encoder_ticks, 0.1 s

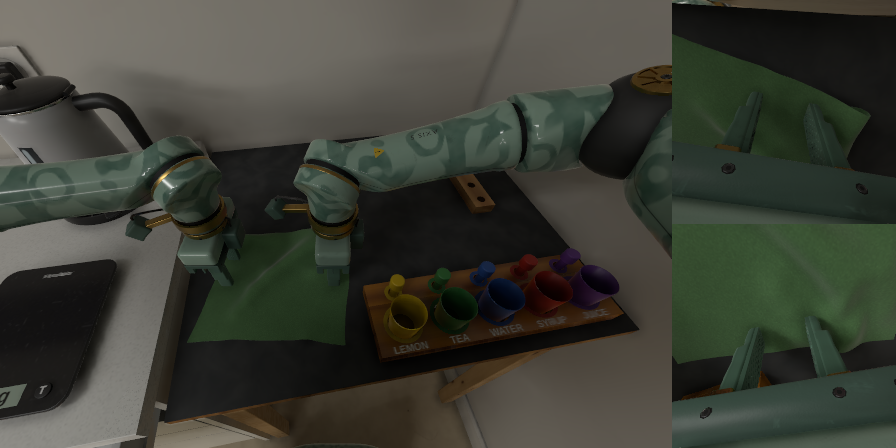R joints 103 10 -108 100 -114 86 -26, 420 4 900, 0 -1 -100, 100 0 0, 40. L joints 88 47 -92 119 -133 103 130, 419 187 902, 0 0 -100, 100 0 0, 41. Torso joints 303. Base. Head 0 50. Camera 157 0 1334, 64 0 -77, 0 -100 0
3217,2162,820,3182,752,3032,1750,40,3053,2585,1005,3399,538,3220,3524,41,303,0,0,2048,2049,2617

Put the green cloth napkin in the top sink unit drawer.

3211,2160,816,3175,748,3026,1749,40,3047,2584,1003,3393,533,3213,3525,41,303,0,0,2048,2050,2618
